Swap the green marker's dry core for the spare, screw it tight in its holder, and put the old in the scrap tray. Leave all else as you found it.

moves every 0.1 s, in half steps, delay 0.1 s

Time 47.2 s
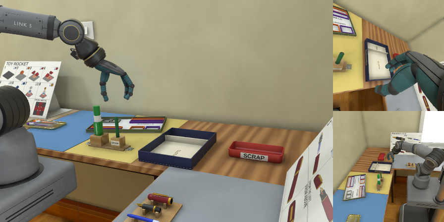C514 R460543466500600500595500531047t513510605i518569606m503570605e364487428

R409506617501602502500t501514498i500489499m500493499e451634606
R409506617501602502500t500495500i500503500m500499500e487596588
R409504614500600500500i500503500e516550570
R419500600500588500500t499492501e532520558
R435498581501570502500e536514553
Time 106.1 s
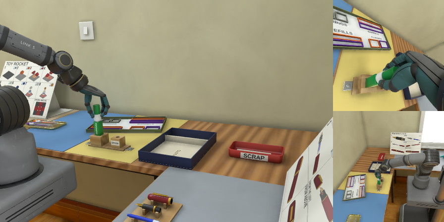C514 R437566501500600500593500537018t512523604i518554605m503553605e363491436

R502504499500646500500
R502502499500646500500
R500502500500646500500e569554603
R500502500498646501500e597516591
R501502502498646501500e616488577
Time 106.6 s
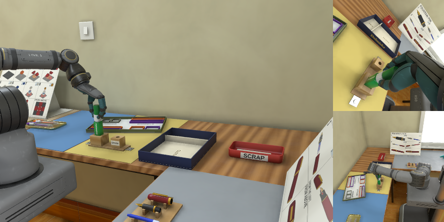C514 R437566501500600501579500438018t512523604i518554605m503552605e360515458

R501502502500646500500e625476561
R501500502501646502500e623474545
R501500502501646502500e612482533
R501500502501632502500t502510498i499493498m500498500
R501500502501592502500t500502500i500498500m500499500
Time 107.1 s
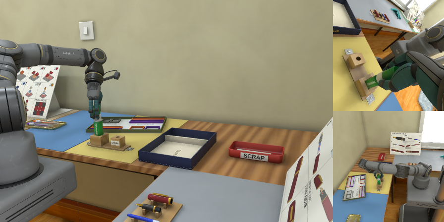C514 R437566501501600500487500401017t512523604i518554605m503552605e384512471

R501500502501550502500t500499500i500501500m500501500
R501500502501522502500t500499500i500502500m500502500
Rt501499500i500502500m500502500
R501498502503504500500t501498500i500503500m500503500
Rt501495500i500506500m500506500
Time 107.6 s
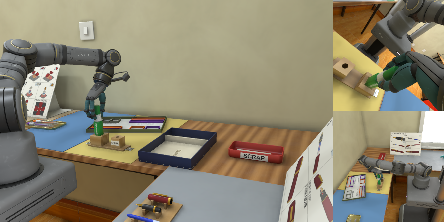C514 R437567501500600499447499415022t512521605i518556606m503554605e391512473

Rt500496500i500505500
Rt500499500m500504500
hold
R502498499500498500500
R502498499500468500500
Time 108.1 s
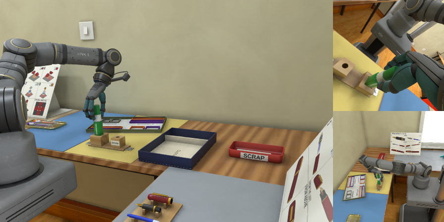C514 R437567501500600500446500416031t512517605i518562606m503561605e391512473

R502498499500422500500e463490487
R502500499500382500500
R502500499500362500500
R502498499500356500500e413462444
R502496499499354498500
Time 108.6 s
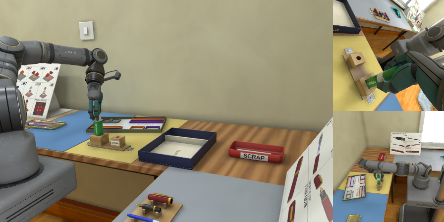C514 R437567501500600501506501400031t512518605i518562606m503561605e383510470

R502496499499354498500
R502498499499352498500e436434401
R500500500499352498500
R500500500499352498500
R500500500499352498500
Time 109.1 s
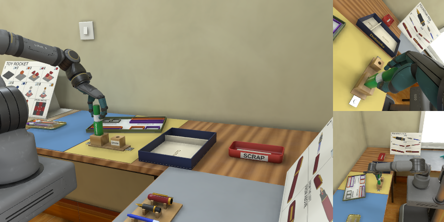C514 R437566501499600500589501455031t512518605i518562606m503561605e368498453

R503500500500354500500
R503500500500354500500
R500500500502356499500
R497504500502374499500
R497506500500400500500
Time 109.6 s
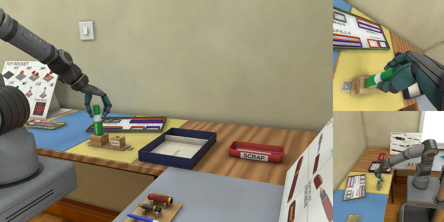C514 R438565501500600500584500554031t512518605i518562606m503561605e378480430

R500508500500424500500
R500506500498438501500
R502504499498442501500
R503502498498442501500
R504502499500440500500
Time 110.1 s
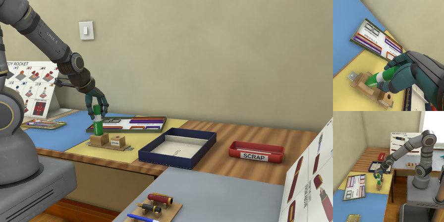C514 R437566501500600500545500589031t512518605i518562606m503561605e399474419

R504500502500438500500
R502498503502436499500
R501496504503430500500
R501498502503406500500
R500498503503382500500
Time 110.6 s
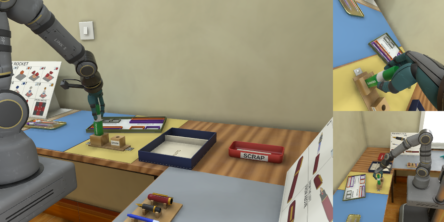C514 R437566501500600499502501600031t512518605i518562606m503561605e406474420

R501498502502364499500e582522557
R503500500500356500500
R503500500500354500500
R502500499498354501500
R502500499498354501500
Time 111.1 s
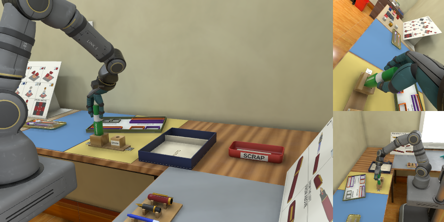C514 R437566501501600500419500558031t512518605i518562606m503561605e421478431

R502500499498356501500
R502500499500356500500
R502500499500356500500
R502500499499354498500
R500500500499358498500
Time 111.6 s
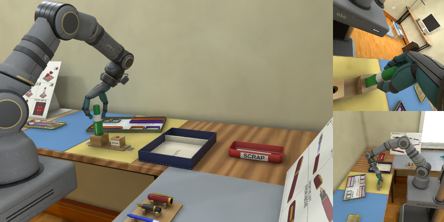C514 R437566501500600501408500460031t512518605i518562606m503561605e432489446

R500498500499370498500
R501498502499386498500
R500498500499402498500t500505500i500495500m500497500e492508513
R500498500499430498500t500506500i500494500m500495500e507508503
R501498502500460500500t500506500i500494500
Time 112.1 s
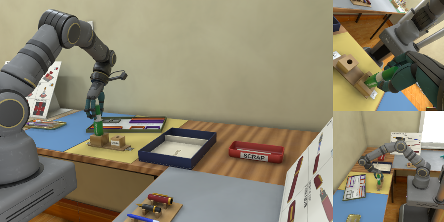C514 R437566501500600500469500405027t512520605i518559606m503559605e430494454

R501498502502482499500t500505500i500494500m500495500
R501500502502494499500t500500499i499498499m500495500
R500500500m500495500
Rt501505499i499495499m501500500
Rt501512498i500492499m500500499
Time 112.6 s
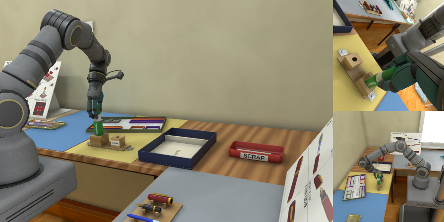C514 R437566501500600500481500402021t512521604i517555605m503553605e431495454

Rt501514497i500492498
R500498500500502500500t501512497m500498499
R500500500500506500500i499491497
R500500500500536500500
R502500499500578500500
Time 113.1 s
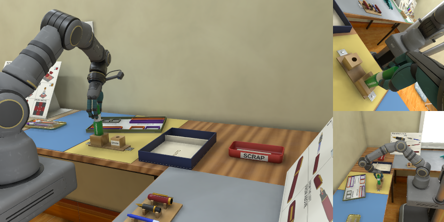C514 R437566501500600500479500402019t513523604i518555606m503554605e431495454

R502500499500616500500
R502500499501636502500
R500500500501644502500t502512497i500491498m500497499
R501500502500646503500t502513497i500490498m500496499
R501498502500646503500t502515496i500489497
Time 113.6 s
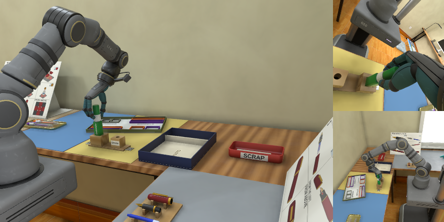C514 R437566501501600501414501449018t512524604i518555606m503554605e435493448

R501500502500646503500
R503500500501646502500
R503500500500646500500t503515496
R503500500500646500500
R502500499500644500500
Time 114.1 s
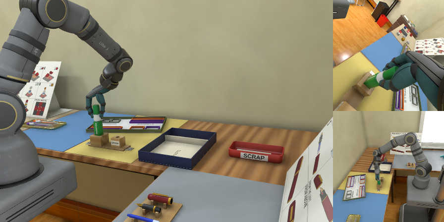C514 R437566501500600500412500548018t511524604i519554606m503554605e429482434

R503500498500644500500
R503500498500644500500
R503500498502630499500t505515496i498490497m500496498
R503500498502606499500
R503500498502584499500
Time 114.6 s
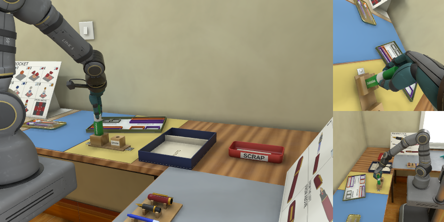C514 R437566501500600500493500600018t511524605i518554606m503554605e409474423

R503500500500572500500
R501500502500568500500t503511497i500492497m501498499
R501498502500568500500t502511497e450502506
R500498503502566499500
R501498502502566499500i499492498
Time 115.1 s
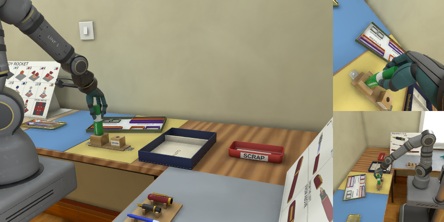C514 R437566501500600500543500590018t513523605i519555605m503554605e400474419

R501500502500570500500
R503500500500592500500
R503502500500616500500
R500504500500636500500e343616600
R499506498500642500500
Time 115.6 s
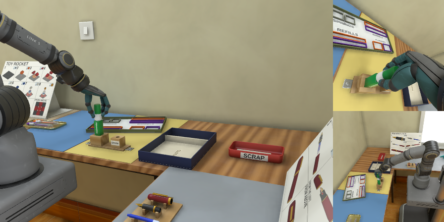C514 R437566501500600500588500548018t513524605i518555606m504554605e376481429

R499504498500644500500t502513497i499490497m500497499
R502504499500646500500t502514496i499489497m500496499
R500502500500646500500
R500500500500646500500
R500500500498644501500t503515496
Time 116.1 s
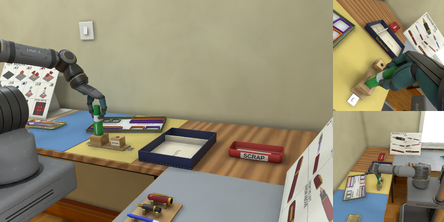C514 R437567501500600501586500449018t512524605i518554606m503554605e361505452

R500500500498644501500
R501500502498644501500e606518572
R501498502501644502500e614494553
R501498502501644502500
R501498502501638502500t502511497i499492498m500497499e598482523
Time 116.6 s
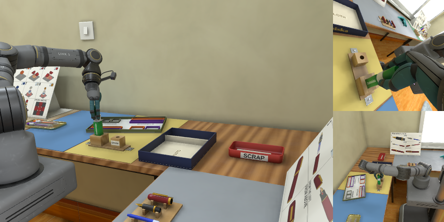C514 R437567501501600500501500400018t512524605i518554606m503554605e378513469

R501498502501600502500t501504499i500497499m500499499
R501496502501558502500t500499500i500501500m500501500
R501496502501526502500t500499500m500502500
Rt500499500i500502500m500502500
Rt500498500i500503500m500503500
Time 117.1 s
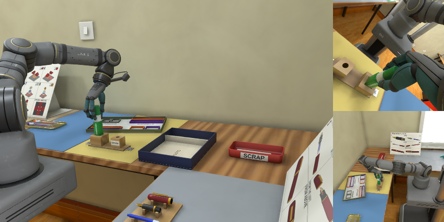C514 R437567501500600499447499415021t512522605i519556606m503555605e391511473

R502498499502502499500t501495500i500507500m500506501
Ri499505500m500504501
Rt501497500
Rt500499500i499500500m500501500
hold
R500500500501476502500
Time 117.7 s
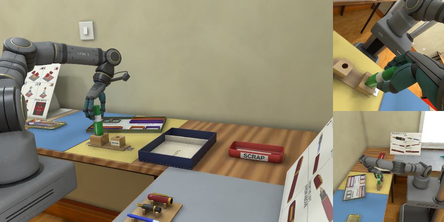C514 R437567501500600500446500416031t513517605i518562606m503561605e391511473

R502500499501432502500e472490488
R500500500500390500500
R502498499500366500500
R502498499499358498500e417464449
R502496499499356498500
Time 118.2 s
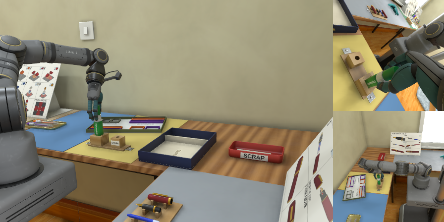C514 R437567501500600501501501400032t513517605i517561606m503561605e384509470

R502498499499354498500
R502498499499354498500e436436403
R502498499499354498500
R503498500500354500500
R503500500500354500500
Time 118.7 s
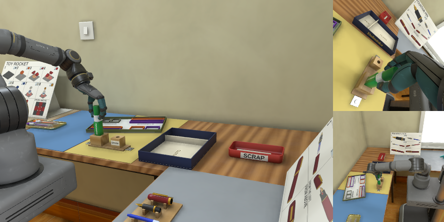C514 R437566501500600500586500449032t513517605i517561606m503561605e370498453

R503500500500356500500
R502500499502356499500
R500500500502356499500
R500504500502370499500
R500506500500396500500
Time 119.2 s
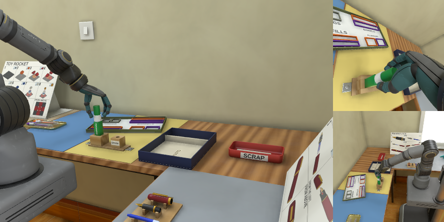C514 R437565501500600500588500547032t513517605i517561606m503561605e378480430

R500506500500418500500
R500504500500432500500
R500504500498438501500
R502504499498442501500
R504504499500442500500
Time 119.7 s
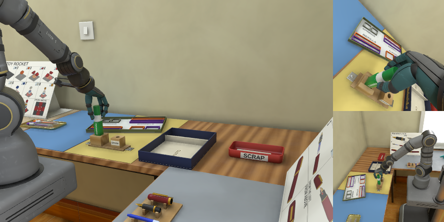C514 R437566501500600500548500587032t513517605i517561606m503561605e399474419

R504502499500442500500
R504500502502442499500
R502498503502440499500
R501498504502420499500
R501498504500392500500
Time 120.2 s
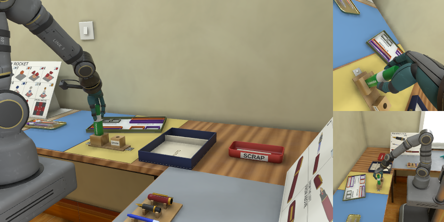C514 R437567501500600499509501600032t513517605i517561606m503561605e405474420

R502498503501370502500
R501498502501360502500
R502498499501356502500e587534566
R502500499500356500500
R502500499500356500500
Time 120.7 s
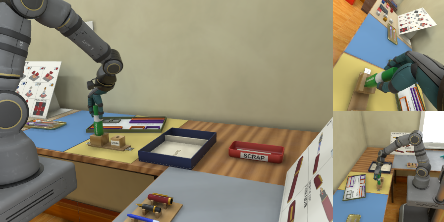C514 R437566501500600500427500568032t513517605i517561606m503561605e418477431

R502500499500356500500
R502500499498356501500
R502500499498356501500
R502500499498356501500
R500500500500356500500
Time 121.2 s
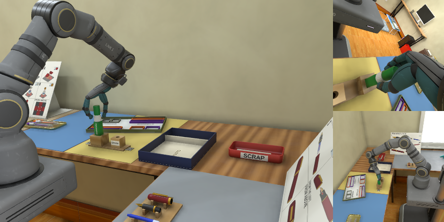C514 R437566501500600500404500472032t513517605i517561606m503561605e430488445

R500500500499358498500
R500500500500360497500t500503500i500496500m500498500
R500498500499390498500t500506500i500493500m500495500
R500498500499430498500t500506500i500493500m500495500e492502506
R500498500499468498500t500506500i500493500m500495500
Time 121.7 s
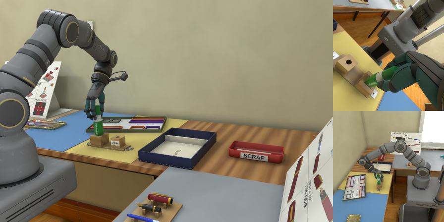C514 R437567501499600500465500406024t513520605i517557606m503558605e429494454

Rt500500499i500497500m500495500
Ri500498499m500495500
Rm500494500
Rt500501500i500497499m500499500
Rt501510498i500492498m500499499
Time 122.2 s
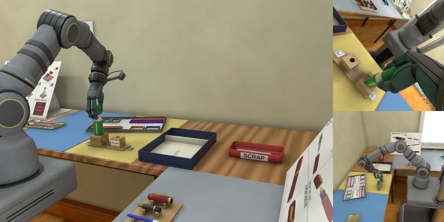C514 R437566501500600500473500404021t513519604i518554606m503551606e429494455

Rt501518496i500488497m500497498
R500500500500518500500t501519495i499487496m501495498
R500500500500560500500m501495498
R502500499500602500500t502517495i499486495
R503500500500632500500
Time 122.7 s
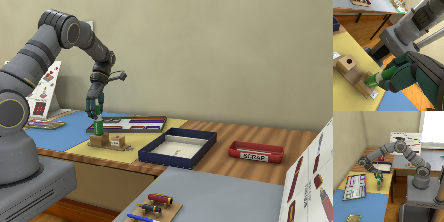C514 R437567501500600500457500410017t512522604i517553606m504551605e429494454

R503498500501642502500t503520494i499484495m500494498
R503498500501646502500t504522493i499483494m500493497
R503498500501646502500t504525491i499482493
R503500500500648500500m500493497
R503500500500648500500
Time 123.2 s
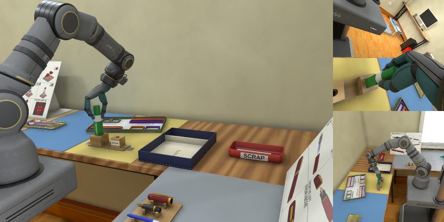C514 R437567501500600500401500487016t511522604i519552606m504551605e432489445

R503500500500648500500t505524491
R503498500501648502500
R504500499500648500500
R503500498500648500500t507524492i497482493
R503500498500646500500
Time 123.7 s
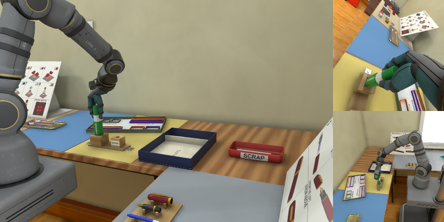C514 R437567502500600500439500579016t511523604i520552606m503550605e420478430

R502500496502636499500
R502500496502612499500
R502500496502586499500
R502500499500570500500
R500500500500562500500
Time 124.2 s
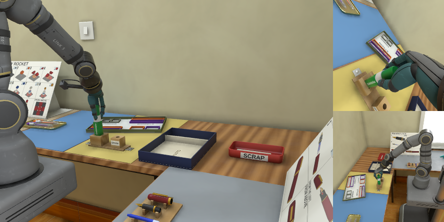C514 R437567501499600500518500598016t514522604i518553606m503549605e405474420

R500498500500560500500e458502503
R500498503502560499500
R501498502502562499500
R500500500500564500500e420514533
R502502499500566500500
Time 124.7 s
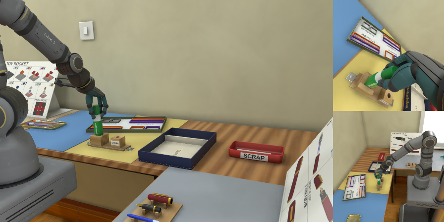C514 R437566501500600501557500582016t514522605i518553606m503549605e396474421

R502500499498586501500t503525491i498481492m501495498
R502502499500610500500
R500502500500632500500e367592595
R497504500500642500500
R497504500500646500500
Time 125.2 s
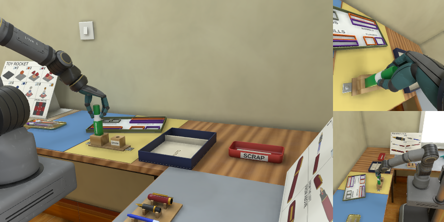C514 R438566501500600501597500525016t515522605i515553606m503549605e372484433

R498504501500646500500t500525491
R498502501498646501500
R498500501498646501500
R498500501500646503500e569558600
R500500503501646502500
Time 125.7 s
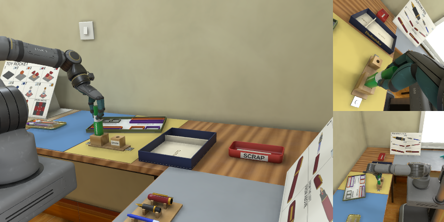C514 R437567500500600500571500429016t514522605i515553606m503549605e366504456

R500498503501646502500e597534573
R501498504500642500500
R500498503500608503500
R500498503501564502500
hold
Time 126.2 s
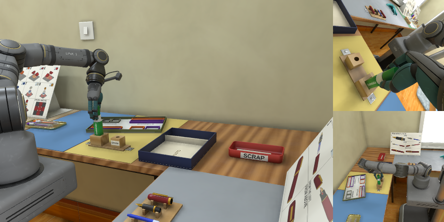C514 R437567500500600499485499401017t508523604i515553606m504551605e383512471

hold
hold
Rt510525491i501482493
R500498503503504500500
R500498503503518500500
R500498503503528500500
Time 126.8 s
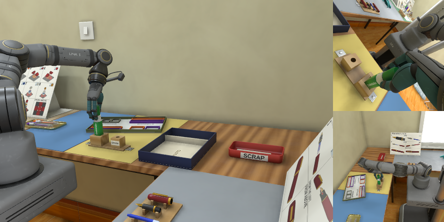C514 R437567500500600499477499403017t508523604i516552606m504551605e385513472

R500498503501524502500
Rt512525491m500492497
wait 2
Rt510522493i500485495m500493497
R500498503502498499500t504509498i500494498m500497499
Rt499500500i500501500m500501500
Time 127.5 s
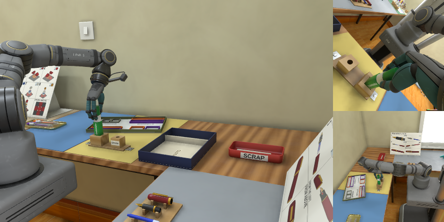C514 R437567500500600499465499406017t509522604i517552606m503552606e388513473

R500498503503496500500t500499500
R500498503503496500500t500499500i499502500m500502500
R500492503503496500500t501498500i499502500m500502500
R501468502502494499500t501496500i499505500m500505500
R501438502502490499500t503492500i500511499m500510500e503466483
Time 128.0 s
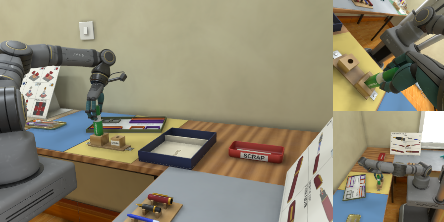C514 R437567501500600499467499406022t507520604i517555606m503554606e387513473

R500408500502478499500t504488500i501514499m500514499e509440471
R499390496500462500500t503485500i501516499m500517499e512418455
R493382476500436500500t502484500i501516500m500517500e487404430
R483384453500412500500t501483499i500517500m500518500e459398401
R473410428500404500500t501486499i500514499m500515500e441398373
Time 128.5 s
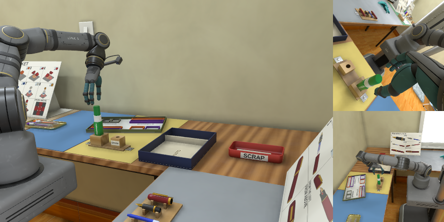C514 R436550500500600500486500401059t512503605i517575605m503574605e388501466

R466440411500406500500e453398344
R465464407497412500500e483404325
R467480413497422500500e501424332
R474490425496434501500e494458364
R482498451496456501500
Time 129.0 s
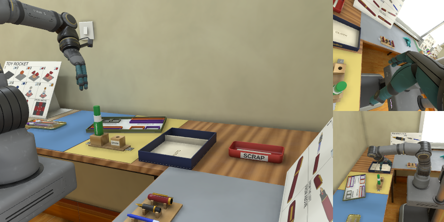C514 R430536484501600502548501412080t512489603i518589604m503589605e381481435

R491500474
hold
hold
hold
hold
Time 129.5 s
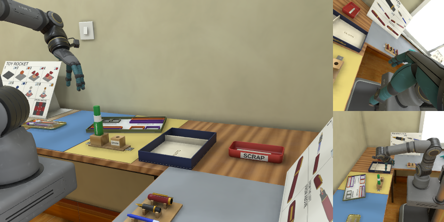C514 R427536478500600500564500423080t512489603i518589604m503589605e379479424

hold
hold
hold
hold
hold
